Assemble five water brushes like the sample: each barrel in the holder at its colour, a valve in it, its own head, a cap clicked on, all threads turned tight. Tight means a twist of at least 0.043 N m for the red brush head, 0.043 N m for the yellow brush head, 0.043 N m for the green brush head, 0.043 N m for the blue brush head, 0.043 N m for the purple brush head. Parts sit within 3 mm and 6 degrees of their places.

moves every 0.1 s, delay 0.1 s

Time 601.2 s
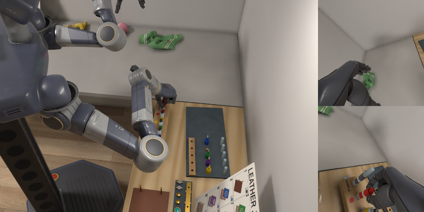C546 R507733477501600500584499554002t509534625i521558625m506545570r490542562l478541556e495693385 L470665555500600500409500459096t515512623i521394624m504394625r487393622l472396602e457658489

Rt510513496
hold
Rt506499500i499502500
Rt505496500i499505500
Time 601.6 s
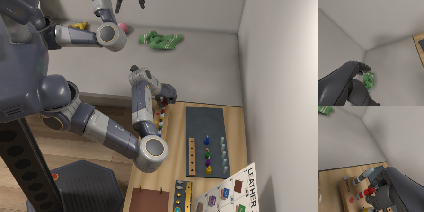C546 R507733477501600500584499554004t511533625i516559625m506545570r490542562l478541556e495693385 L470665555500600500409500459096t515512623i521394624m504394625r487393622l472396602e457658489

Rt505495500i499506500
Rt500497500i503504500
Rt491500500i508500500
Rt487504500i512496500
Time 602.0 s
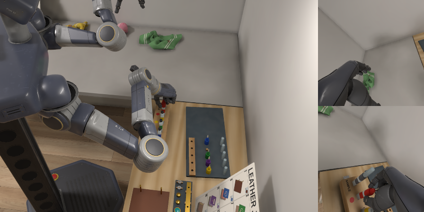C546 R507733477501600500584499554011t515528625i517565625m506545570r490542562l478541556e495693385 L470665555500600500409500459096t515512623i521394624m504394625r487393622l472396602e457658489

Rt488507500i511494500
Rt496508499i505493499
Rt504511499i498490498
Rt510512498i494487497
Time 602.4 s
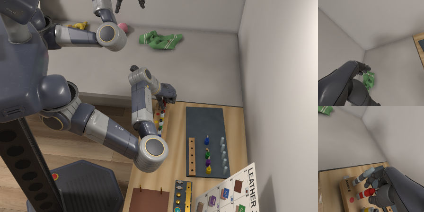C546 R507733477501600500584499554001t503536624i529558625m506545570r490542562l478541556e495693385 L470665555500600500409500459096t515512623i521394624m504394625r487393622l472396602e457658489

Rt511508499i494491497
hold
Rt510507498
Rt511508498i496491496
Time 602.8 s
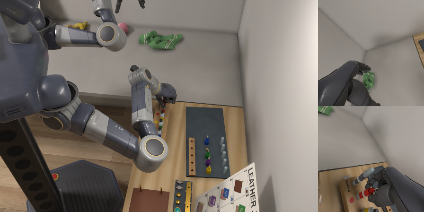C546 R507733477501600500584499554000t505537624i525557625m506545570r490542562l478541556e495693385 L470665555500600500409500459096t515512623i521394624m504394625r487393622l472396602e457658489

Rt511508497i495491496
Rt512509497
Rt513509497i496490496
Rt513510497i497490496
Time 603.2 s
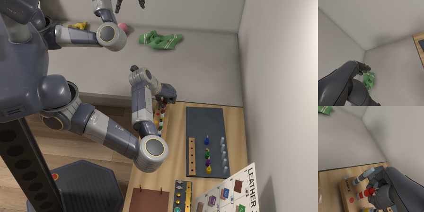C546 R507733477501600500584499554001t506536624i520558625m506545570r490542562l478541556e495693385 L470665555500600500409500459096t515512623i521394624m504394625r487393622l472396602e457658489

Ri498489496
Rt508510497
Rt506503499i500496499
Rt505495500i499505500
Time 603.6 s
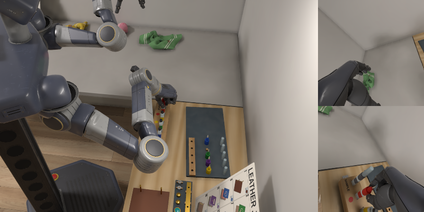C546 R508733476501600500584499554000t512537623i516557625m506545570r490542562l478541556e495693384 L470665555500600500409500459096t515512623i521394624m504394625r487393622l472396602e457658489

Rt505491501i498508501
Ri499507501
hold
Rt500499500i500502500
